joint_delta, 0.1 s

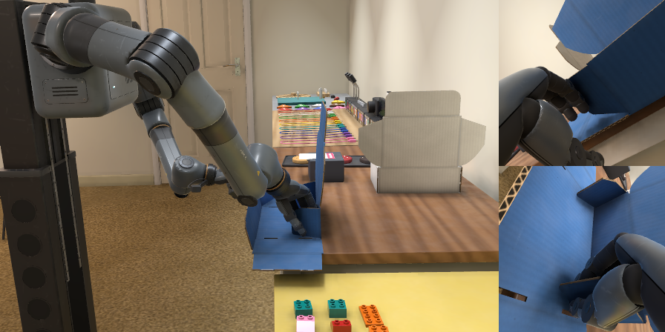R joints 69 51 -115 93 -21 -15 79, 550 -80 800, 37 -12 -92, 36 93 2, 0, tips 16 36 123, 24 50 123, 6 51 123, -13 52 119. L joints -3 50 -64 102 -70 -65 122, 430 187 800, 63 10 -77, -76 -11 -64, 51, tips 17 -12 124, 27 -79 125, 6 -81 125, -16 -82 121. Torso joints 709. Base. Camera 511 -1221 1247, -7 97 -25, 100 6 -4

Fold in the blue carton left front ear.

R480486506469495518499500t504515496i500495498m500498499r500502501 L499421527527595443382501t500500500i500499500m500500500r500500500 T499 B500500500
